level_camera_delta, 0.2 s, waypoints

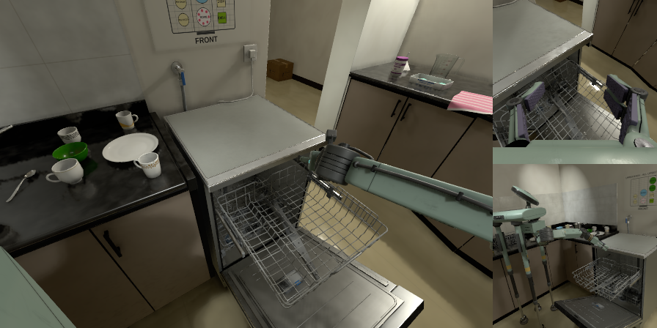R 232 417 527, 19 59 79, 97 0 -24, 100. Base. Head 32 39. Camera 1346, 0 63 78, 100 0 0

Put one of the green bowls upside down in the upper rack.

R500499499500500500500 B500500507 E500500
